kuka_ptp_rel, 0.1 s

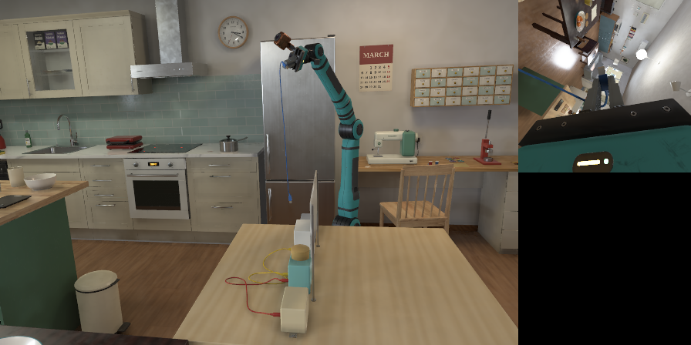R joints 20 -9 53 2 61 55, 555 -171 849, 92 -30 -26, 38 46 80, 14. Base. Camera 2348 537 776, -88 -43 -22, -43 90 -4

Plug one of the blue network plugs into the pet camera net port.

PTP_REL {A1 0.72, A2 0.44, A3 -0.20, A4 -0.05, A5 -0.43, A6 -0.83}
GRIP(7.7)
